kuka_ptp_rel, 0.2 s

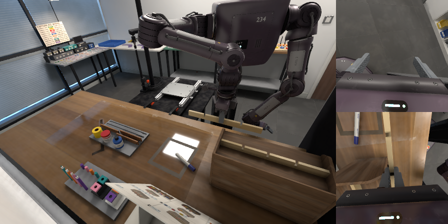R joints 101 37 -113 125 -72 -2 111, 353 -123 1111, 0 -1 -100, -91 41 0, 9. L joints 19 8 -124 49 -67 -43 124, 18 271 723, -20 66 -72, 71 61 36, 110. Torso joints 945. Base. Camera 906 -270 1576, -79 -13 -60, -9 99 -10

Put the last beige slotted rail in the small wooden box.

R: PTP_REL {A1 4.32, A2 -7.21, A3 -0.28, A4 -6.56, A5 1.57, A6 6.47, A7 0.80}
R: GRIP(0.4)
L: PTP_REL {A1 -0.15, A2 -0.21, A3 -0.08, A4 -0.56, A5 0.33, A6 0.17, A7 -0.35}
SET_torso({t1 1.4})
